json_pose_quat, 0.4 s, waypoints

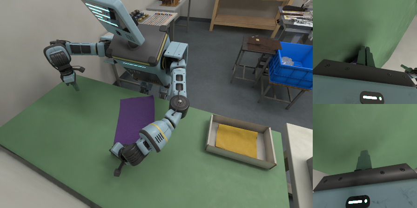R 445 -270 162, 0 -1 -100, 71 70 -1, 0. L 667 127 21, -4 -73 -69, -5 -68 73, 2. Base. Camera 863 499 751, -60 -31 -73, -41 91 -5
{"right": {"position": [0.445, -0.270, 0.162], "rotation": [0.002, 0.386, 0.922, -0.006], "gripper": 0.000}, "left": {"position": [0.667, 0.127, 0.021], "rotation": [0.397, 0.917, -0.033, -0.009], "gripper": 0.002}, "base": [0.000, 0.000, 0.000]}

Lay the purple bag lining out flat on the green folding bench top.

{"left": {"position": [0.675, 0.132, 0.027], "rotation": [0.396, 0.918, -0.022, -0.009], "gripper": 0.018}}
